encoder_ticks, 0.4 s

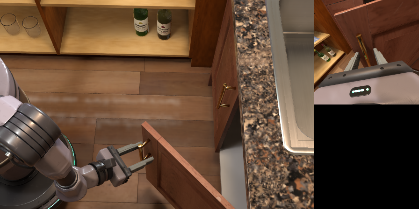R joints 33 80 102 -48 -74 19, 526 -67 615, 71 52 -47, 59 -81 0, 50. Torso joints 27. Camera 581 -466 1753, -1 45 -89, 100 3 0
2428,2953,3211,1499,1207,2262,50,27

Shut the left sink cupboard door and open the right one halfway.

2498,2896,3286,1441,1204,2242,110,27
